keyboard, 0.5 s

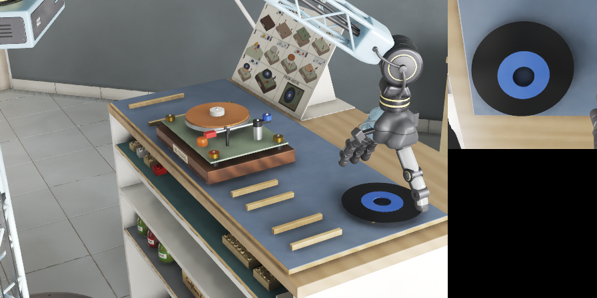R 319 719 1339, -3 100 5, -46 -5 89, 152, tips 0 -111 163, 30 110 164, 0 110 165, -30 110 165. Base. Camera 795, -2 42 91, 100 4 0

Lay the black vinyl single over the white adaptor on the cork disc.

> f35 w1 thumb 0 1 0 middle 0 -4 2 ring 0 1 0
